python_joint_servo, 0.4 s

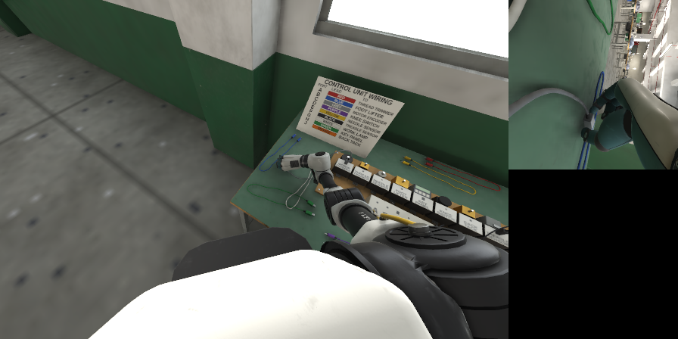R joints 26 21 26 -88 63 1, 538 -273 12, 75 13 -65, -16 99 0, 13, tips 14 27 125, 15 67 125, 6 43 74, -10 40 66, -21 39 60. Torso joints 433. Base. Head -12 57. Camera 60 -19 762, 52 -11 -84, -21 -98 0
arm.servo_j([0.449, 0.369, 0.448, -1.532, 1.105, 0.019])
arm.gripper.move(0.013)
arm.move_thumb(0.014, 0.027, 0.125)
arm.move_index(0.015, 0.067, 0.125)
arm.move_middle(0.006, 0.043, 0.074)
arm.move_ring(-0.010, 0.040, 0.066)
arm.move_little(-0.021, 0.039, 0.060)
torso.move(0.433)
base.move(0.000, 0.000, 0.000)
head.move(-0.215, 1.002)

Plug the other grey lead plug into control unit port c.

arm.servo_j([0.452, 0.368, 0.439, -1.534, 1.104, 0.016])
arm.gripper.move(0.000)
arm.move_thumb(0.015, 0.037, 0.125)
arm.move_index(0.016, 0.058, 0.126)
arm.move_little(-0.020, 0.039, 0.060)
